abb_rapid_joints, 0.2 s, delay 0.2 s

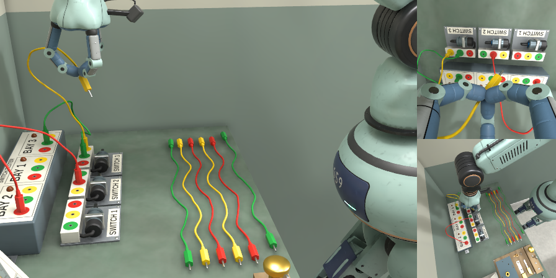R joints 5 24 85 -4 56 -64, 552 -70 237, 10 -8 -99, 48 88 -3, 1, tips 0 -9 133, 5 3 130, -8 6 133. Torso joints 273. Base. Camera 455 749 483, -14 -90 -42, -99 15 0
MoveAbsJ [5.3,24.5,85.2,-4.1,56.5,-64.4], vmax, fine, tool0;
g_MoveTo 0.8;
Set_thumb [0.0,-9.0,132.8];
Set_index [5.4,3.2,130.2];
Set_middle [-7.7,6.3,133.1];
Set_torso [272.6];
Set_base [0.0,0.0,0.0];

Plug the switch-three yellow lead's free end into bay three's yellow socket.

MoveAbsJ [8.6,29.9,79.1,-16.9,48.9,-59.7], vmax, fine, tool0;
g_MoveTo 0.0;
Set_thumb [0.0,-1.0,127.5];
Set_index [-1.5,-0.9,125.0];
Set_middle [2.2,-1.6,124.8];
Set_base [-0.1,0.0,0.0];
